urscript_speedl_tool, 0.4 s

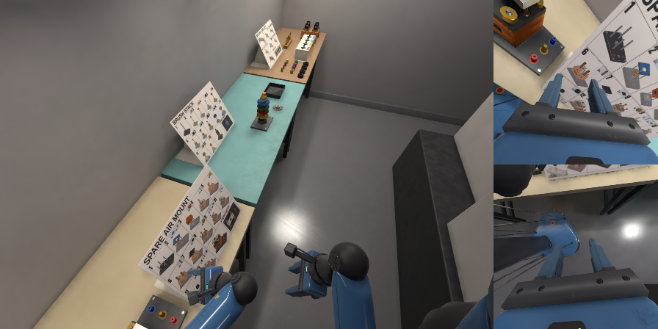R 129 692 188, -36 93 9, 26 1 96, 50. L -170 792 211, -72 66 23, -6 -39 92, 50. Base. Camera 1765, 0 74 67, 100 0 0

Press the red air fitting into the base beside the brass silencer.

halt
